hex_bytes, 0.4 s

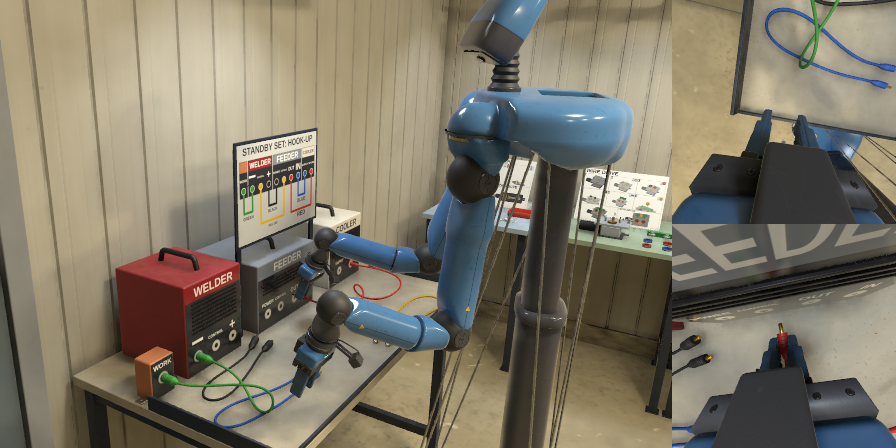R -93 771 1756, -35 91 21, 50 0 86, 14. L -57 732 1158, -30 94 17, 49 0 87, 34. Base. Camera 1713, 1 29 96, 100 -3 0

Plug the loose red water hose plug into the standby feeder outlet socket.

803A3F93E800800800FFF800800800800800800A25800800800
